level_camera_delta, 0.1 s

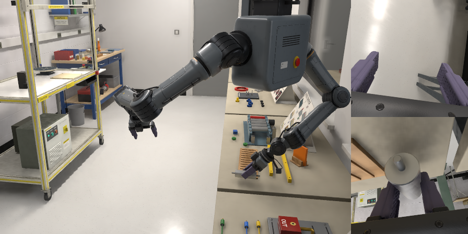R 332 767 1468, -64 75 18, -27 0 -96, 35. L -153 615 1595, 22 85 48, 97 -16 -15, 94. Base. Camera 1657, 0 31 95, 100 0 0

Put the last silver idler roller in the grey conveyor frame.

R505461513502500500465 L500500500 B500500500
